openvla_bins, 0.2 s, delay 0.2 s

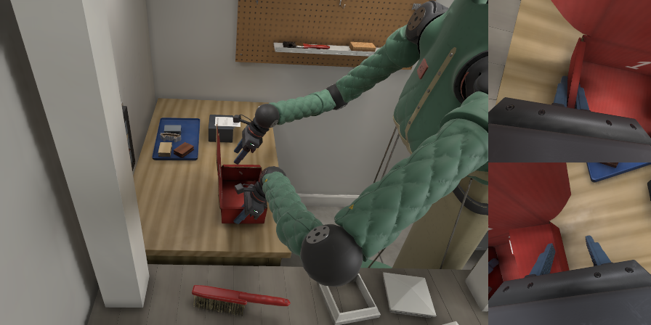R -26 -28 1470, -52 67 52, -2 -62 78, 60. L -22 195 1316, -55 67 50, -3 -62 79, 10. Base. Camera 1771, 6 -78 -62

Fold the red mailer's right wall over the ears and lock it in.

127 148 130 129 127 128 124 128 128 128 128 128 128 17 128 128 128
